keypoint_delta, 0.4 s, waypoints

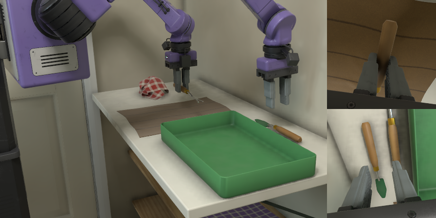R 288 324 1021, 5 100 2, -94 6 -34, 34. L 43 345 1285, -1 100 0, 94 1 34, 17. Base. Camera 426, -2 31 95, 100 5 0

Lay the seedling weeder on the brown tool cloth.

R519564509507498501507501501 L507562518486500495518501506 B500500500
